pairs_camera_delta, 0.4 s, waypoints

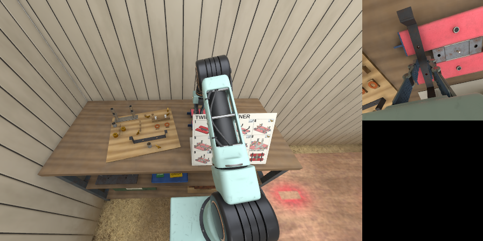R 120 -45 931, 0 67 75, 100 -1 1, 24. Base. Head -2 48. Camera 728, 0 -66 -75

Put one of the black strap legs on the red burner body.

position x=+0 y=+10 z=+10 rotation rx=+0.4 ry=+0.2 rz=+0.3 grip=-9 | base forward=+0 left=+0 turn_left=+0.0
